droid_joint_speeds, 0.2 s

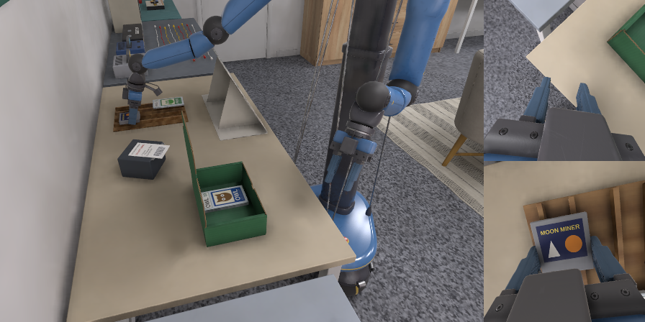R joints 46 43 33 3 -59 -12, 532 -667 832, 23 -17 -96, -58 -81 0, 75. L joints 3 -2 117 1 -85 -1, 519 232 941, 51 0 -86, 2 -100 0, 42. Torso joints 732. Base. Camera 1183 480 1492, -62 -53 -58, -64 76 -1

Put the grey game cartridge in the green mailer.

[0.00, -0.22, 0.74, -0.02, -0.52, 0.03, 0.24, 0.01, -0.01, 0.01, 0.01, 0.00, -0.01, 0.55, 0.000, 0.000, 0.000, 0.00]
